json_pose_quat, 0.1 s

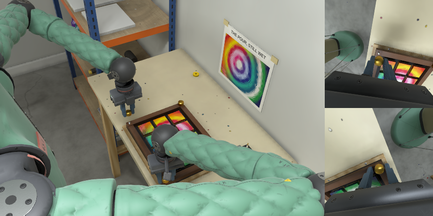R 491 -30 49, 0 0 -100, -96 27 0, 35. L 508 278 101, 1 0 -100, 100 -5 1, 24. Base. Camera 144 -590 1029, 37 61 -70, 85 -52 -1
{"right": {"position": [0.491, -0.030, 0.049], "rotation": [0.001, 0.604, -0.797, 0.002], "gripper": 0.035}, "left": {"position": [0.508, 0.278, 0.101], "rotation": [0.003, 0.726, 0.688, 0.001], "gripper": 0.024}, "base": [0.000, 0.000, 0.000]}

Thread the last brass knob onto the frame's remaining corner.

{"right": {"rotation": [0.001, 0.603, -0.798, 0.002]}, "left": {"position": [0.508, 0.277, 0.092], "gripper": 0.000}}
